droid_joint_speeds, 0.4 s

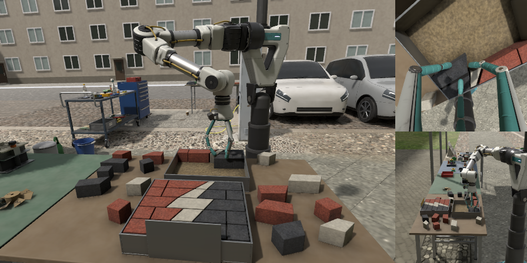R joints 76 87 -108 128 -112 65 40, 266 -339 68, 1 0 -100, -100 -10 -1, 49, tips 0 -34 199, 27 13 199, -26 13 198. Torso joints 473. Base. Camera 1026 -657 404, -92 26 -28, 28 96 -2

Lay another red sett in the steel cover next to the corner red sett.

[0.06, 0.15, 0.10, -0.14, 0.20, 0.05, -0.29, 0.58, 0.000, -0.018, 0.000, 0.025, 0.020, 0.000, -0.021, 0.013, 0.000, 0.000, 0.000, 0.000, 0.000]
